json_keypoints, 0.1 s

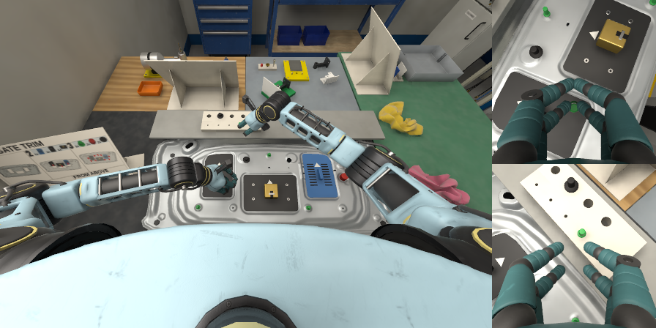R 564 -1 76, 34 41 -85, 75 -66 -1, 25, tips 19 -21 131, 19 21 131, -19 21 131, -19 -21 131. L 327 58 56, 22 -49 -84, -92 -40 -1, 0, tips 18 6 130, 19 -6 130, -19 -11 131, -19 11 131. Base. Head 0 64. Camera 116 1 634, 43 0 -90, 0 -100 0
{"right": {"points": [522.8, -49.7, 177.5, 546.9, 13.8, 76.0, 580.9, -16.0, 75.5], "thumb": [18.5, -20.8, 131.3], "index": [18.6, 20.6, 131.1], "middle": [-18.6, 21.1, 131.2], "ring": [-18.6, -20.6, 131.0]}, "left": {"points": [300.2, 116.6, 157.3, 317.6, 53.9, 56.0, 335.9, 61.9, 56.2], "thumb": [18.3, 5.6, 130.1], "index": [18.6, -5.8, 130.2], "middle": [-18.6, -10.8, 131.4], "ring": [-18.6, 11.3, 131.4]}, "base": [0.0, 0.0, 0.000], "head": [0.001, 1.120]}

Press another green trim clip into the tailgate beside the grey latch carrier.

{"right": {"points": [558.8, -15.0, 180.9, 590.7, 44.8, 79.3, 621.6, 11.7, 79.7], "index": [18.6, 20.0, 131.2], "middle": [-18.6, 20.3, 131.2], "ring": [-18.6, -21.2, 131.0]}, "left": {"points": [253.4, 106.8, 146.6, 256.9, 41.9, 45.3, 276.4, 46.0, 45.3], "thumb": [18.3, -0.1, 127.7], "index": [18.6, 4.4, 125.5], "middle": [-18.6, 3.6, 125.3], "ring": [-18.6, -2.3, 125.5]}, "base": [0.1, -0.1, 0.000]}
